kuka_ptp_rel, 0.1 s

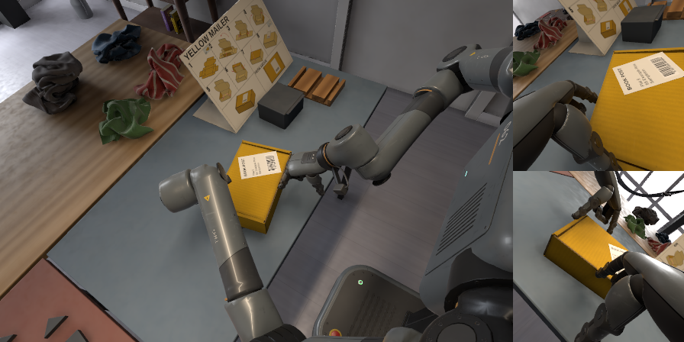R joints 24 52 -70 132 4 -73 72, 417 -61 80, 0 0 -100, 97 24 0, 63, tips 17 -9 123, 28 98 126, 6 44 75, -13 40 67. L joints 31 25 -31 88 52 -73 5, 586 69 72, -29 -13 -95, -78 61 16, 71, tips 17 13 122, 29 -104 124, 6 -43 75, -13 -41 67. Torso joints 730. Base. Camera 230 311 794, 37 -41 -83, -83 -55 -10

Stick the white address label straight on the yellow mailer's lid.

R: PTP_REL {A1 0.10, A2 -0.05, A3 0.10, A4 -0.15, A5 0.17, A6 0.07, A7 -0.08}
R: GRIP(63.4)
L: PTP_REL {A1 -0.02, A2 0.01, A3 0.01, A4 0.05, A5 -0.01, A6 -0.01, A7 0.02}
L: GRIP(55.4)
L: SET_index({index_x 0.0, index_y 1.0, index_z 0.0})
